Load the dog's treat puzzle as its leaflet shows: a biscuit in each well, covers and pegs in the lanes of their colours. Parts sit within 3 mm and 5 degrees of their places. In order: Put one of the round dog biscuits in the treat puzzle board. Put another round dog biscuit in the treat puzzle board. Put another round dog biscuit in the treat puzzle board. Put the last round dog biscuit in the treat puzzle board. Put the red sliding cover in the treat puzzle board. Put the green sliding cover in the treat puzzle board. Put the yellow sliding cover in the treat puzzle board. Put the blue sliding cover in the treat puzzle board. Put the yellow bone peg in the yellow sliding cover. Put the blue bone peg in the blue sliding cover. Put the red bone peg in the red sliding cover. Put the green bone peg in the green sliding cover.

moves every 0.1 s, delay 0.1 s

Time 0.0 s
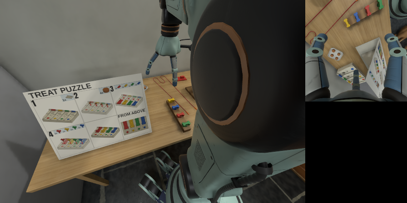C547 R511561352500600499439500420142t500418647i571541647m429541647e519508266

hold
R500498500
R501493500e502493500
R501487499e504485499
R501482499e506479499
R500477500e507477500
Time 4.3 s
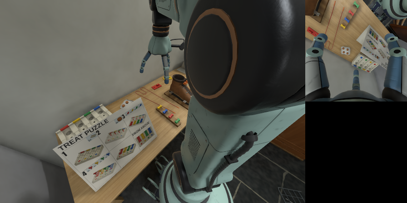C547 R503562358500600499440500420142t500418647i571541647m429541647e520508273

B510523463
B509518470
B507513478
B504509485
hold
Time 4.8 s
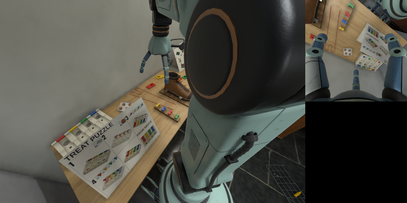C547 R503562358501600499440500420142t500418647i571541647m429541647e520508273

hold
hold
hold
hold
hold
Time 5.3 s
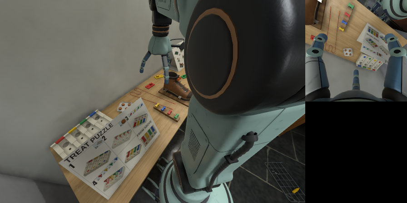C547 R503562358501600499440500420142t500418647i571541647m429541647e520508273

hold
R494508503t500504500i496498500m504498500
R487518507t500512500i490494500m510494500
R479530513500499500500i490494500m510494500
R473538519t500510499i491495499m509495499
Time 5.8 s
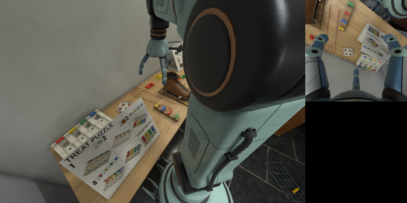C547 R501566360501600499440500420138t500423647i567538647m433538647e520508275

R470544522500498501500t500507500i491495500m509495500
R469547525t500506500i490495500m510495500
R470548526501499501500t500505500i490494500m510494500
R470548526501498501500t500506500i490494500m510494500
R469549525501498501500t500507500i490494500m510494500
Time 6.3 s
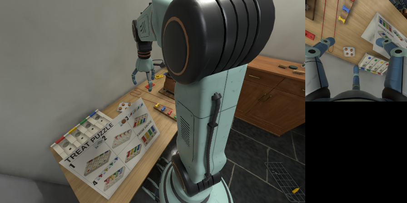C547 R485590371501600499442499419106t500436647i552530647m449530647e514512291

R469549524501498501500t500508500i490494500m510494500
R469550522t500508500i490494500m510494500
R468550520501498501500t500509500i490494500m510494500
R466551517t500509500i490494500m510494500
R465550514501498501500t500509500i489494500m511494500
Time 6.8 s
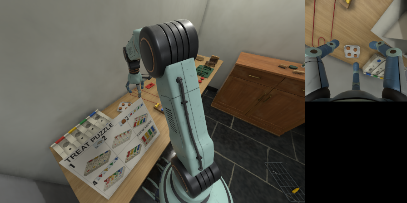C547 R468617383501600499445499416077t500447647i537522647m463521647e503522310

R464551510t500512500i489494500m511494500
R464550505501499501500t500512500i489494500m511494500
R466545501501499501500t500512500i495497500m505497500
R469538498501498501500t500512500i495497500m505497500
R476528497t500512500
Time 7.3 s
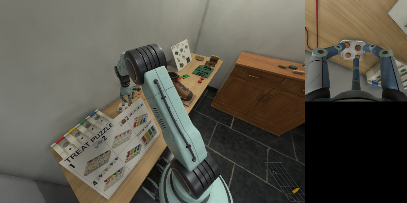C547 R449644387501600499447499415043t500464647i523513647m477513647e490538323

R485519497501500501500t500506498i490494496m510494496
R492509498t500504500i499500500m501500500
Rt500502500
hold
hold
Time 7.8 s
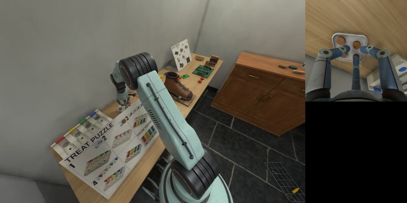C547 R441653386500600500448500415029t500475646i518511646m482511646e485543325

R501508500i501500500m499500500
R502515499
R501517499
R501516499
R500513499
